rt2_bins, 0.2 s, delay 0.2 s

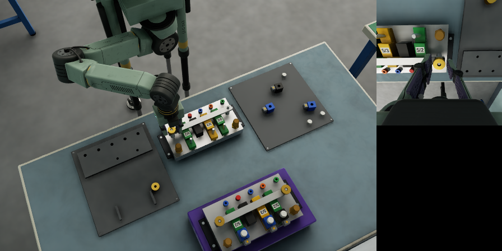R 582 -108 97, 0 0 -100, -2 -100 0, 34. Base. Camera 1079 -246 1149, -41 17 -90, 41 91 -2

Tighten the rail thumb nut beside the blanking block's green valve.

0 128 128 128 128 128 142 255 128 128 128
